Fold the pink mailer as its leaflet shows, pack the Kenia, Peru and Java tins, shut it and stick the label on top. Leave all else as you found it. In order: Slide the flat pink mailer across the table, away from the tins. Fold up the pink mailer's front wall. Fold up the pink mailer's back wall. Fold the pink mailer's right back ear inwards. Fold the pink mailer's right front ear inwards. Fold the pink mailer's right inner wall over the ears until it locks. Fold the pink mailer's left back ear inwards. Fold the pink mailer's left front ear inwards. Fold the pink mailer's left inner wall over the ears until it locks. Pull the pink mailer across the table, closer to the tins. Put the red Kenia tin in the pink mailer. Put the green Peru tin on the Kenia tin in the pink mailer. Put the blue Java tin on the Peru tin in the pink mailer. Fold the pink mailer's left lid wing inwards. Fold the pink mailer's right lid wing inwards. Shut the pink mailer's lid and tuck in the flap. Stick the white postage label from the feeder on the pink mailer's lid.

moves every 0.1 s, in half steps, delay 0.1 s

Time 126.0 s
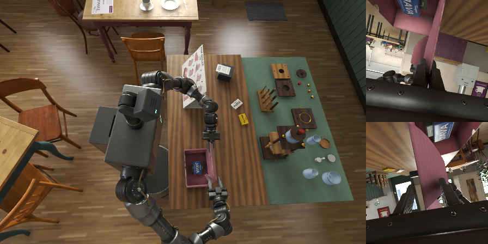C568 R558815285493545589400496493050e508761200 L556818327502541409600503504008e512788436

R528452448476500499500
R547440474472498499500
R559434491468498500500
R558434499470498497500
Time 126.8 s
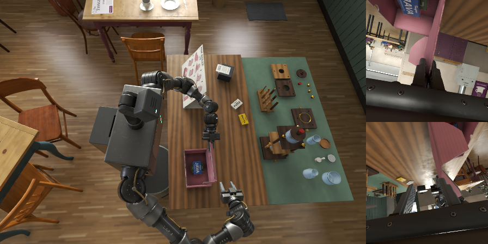C568 R571795280493571570400496493050e522741202 L556818327502541409600503504008e512788436

R495478559
hold
hold
hold
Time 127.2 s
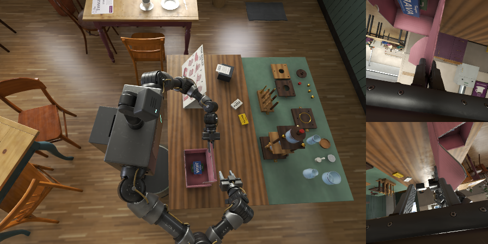C568 R570790293493571570400496494050e526741207 L556818327502541409600503504008e512788436

hold
hold
R474506503500498500500
R450516502
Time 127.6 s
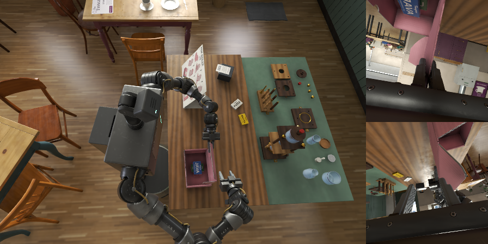C568 R570790292493571570400496494050e525741207 L556818327502541409600503504008e512788436

R446528500500498500500
R459534497
R471542497
R480548498
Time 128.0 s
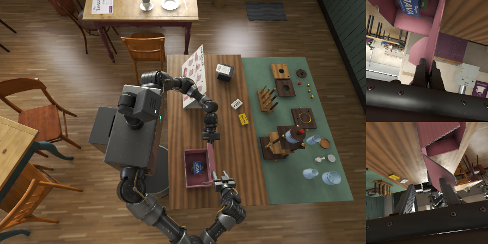C568 R561794292492571570400496492050e520746203 L556818327502541409600503504008e512788436

R482548498
R478544499 L498500500500500498500
R464536498e476516485 L486500500500500486500
R449532496 L474502499503500473500
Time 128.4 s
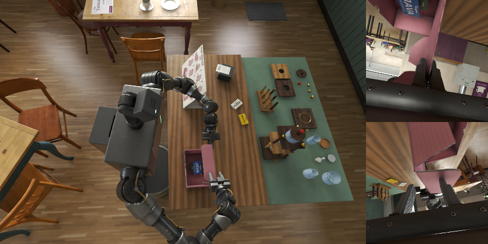C568 R557802292492570571400496492049e517750202 L556818327502541409600502503008e512788436

R445530494 L466504498502498466500
R451528496500500498503 L461506496502500464500
R457530497 L463510496502500464500
R459532497500500500504 L465512496504500463500
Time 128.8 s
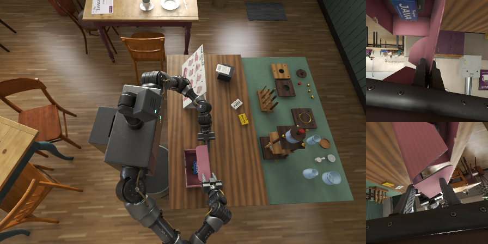C568 R546808291492570571400496492050e511754197 L550819327512541409598480504008e504791439

R463536496 L467516496504500461500
R465536496500500498500 L467518496504502463500
R467536496499500490500 L467522496504502463500
R470536497500500480490 L468524498504502463500
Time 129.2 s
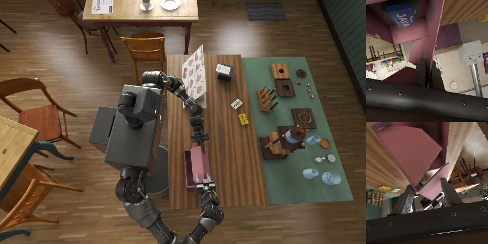C568 R538814291492570571400496492055e505757195 L543821327523538410589454503008e492794441

R473538497501500470500 L470526497504500463500
R478538499502500466482 L471526497504500463500
R480540498504500461500 L475526497502500464500
R480542498504500461490 L477528497502500464500
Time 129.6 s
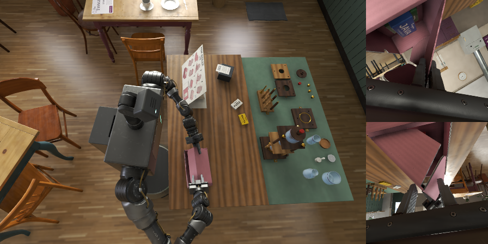C568 R533821290504570571401514492040e495762191 L537826326532533411573432501008e480797440

R484542498504500461500 L477530497502500464500
R484542500502500462500 L479530496502500466500
R486544500502502462500 L482532498502500466500
R486542500502502464500 L484532498502502468500
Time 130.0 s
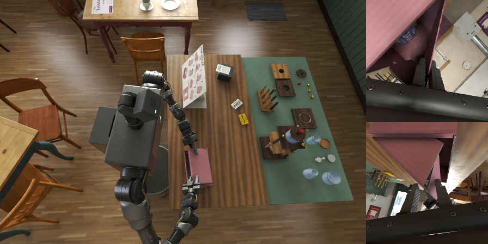C568 R529828290522564573409540493032e480768188 L533832326540525412552415500008e471799438

R490528499501500476500 L488522497501502478500
hold
hold
hold
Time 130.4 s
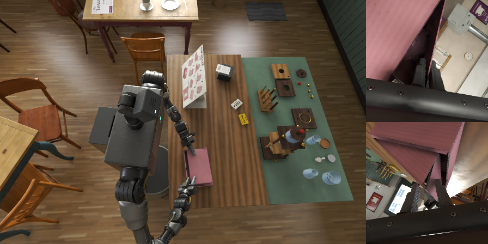C568 R527834290533559574417556493032e471772189 L531836326544519412537407499008e467800436

R502502502500494500504 L498506502498500502528
R502504500500490500512 L495508507498500502530
R500504498500492500500 L484508522
R496506498500496500514 L474508539
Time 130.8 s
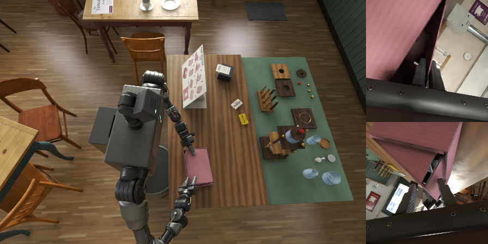C568 R527834290531559575417556490044e472771189 L531837326544518412537407499009e467800436

R488510499 L470500552500502502500
R484516498500500500519 L467494560
R479526496 L460482571
R483532496 L458470575498498500518
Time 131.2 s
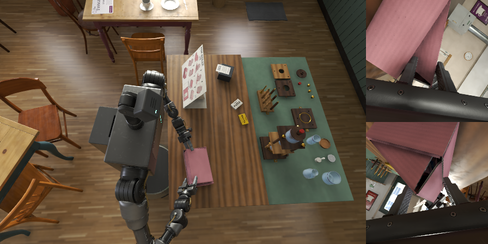C568 R525836289530559575418556489072e471772189 L525837335543519412538408499038e463795444

R484538498e495510507 L478468573489488507500
R488542497 L502472566480478514500
R492544499 L517474560476472519500
R496548498 L519476560476470519500
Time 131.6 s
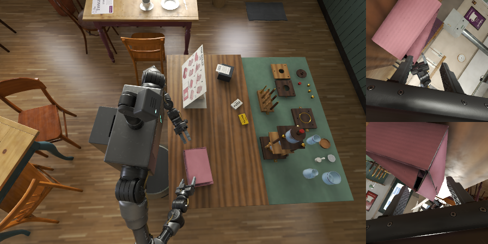C568 R522843289530558576418556489077e470774190 L520831350549516414543410508056e455786455

R498532498 L517478558476470519500
R498508500 L515480557474472519500
R500478498 L515480559474472521500
R504450496502502502480 L515480559476470521500
